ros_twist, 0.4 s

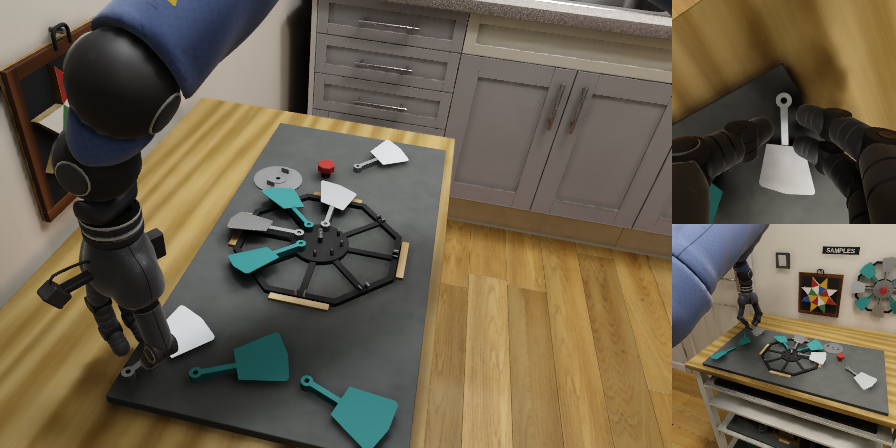R 815 -461 56, -1 -1 -100, 40 -92 0, 18, tips 0 -21 176, 15 20 178, -15 20 178. Base. Camera 804 35 609, -34 -72 -61, -92 38 7

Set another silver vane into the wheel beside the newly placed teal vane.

twist: {linear: {x: -0.001, y: -0.002, z: -0.048}, angular: {x: 0.00, y: 0.00, z: 0.00}}
gripper: {position: 0.018}
thumb: {thumb_x: 0.000, thumb_y: 0.000, thumb_z: 0.000}
index: {index_x: 0.000, index_y: 0.000, index_z: 0.000}
middle: {middle_x: 0.000, middle_y: 0.000, middle_z: 0.000}
cmd_vel: {linear: {x: 0.000, y: 0.000}, angular: {z: 0.000}}
